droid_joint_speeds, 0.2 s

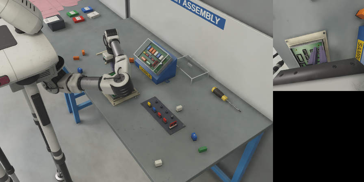R joints 57 99 -77 128 -75 95 -17, 602 52 64, 0 0 -100, 100 -1 0, 8. Torso joints 554. Base. Camera 22 -1075 1044, 40 62 -68, 83 -55 -1

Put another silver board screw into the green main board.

[0.01, -0.02, -0.03, 0.02, -0.03, -0.02, 0.00, 1.00, 0.000, 0.000, 0.000, 0.00]
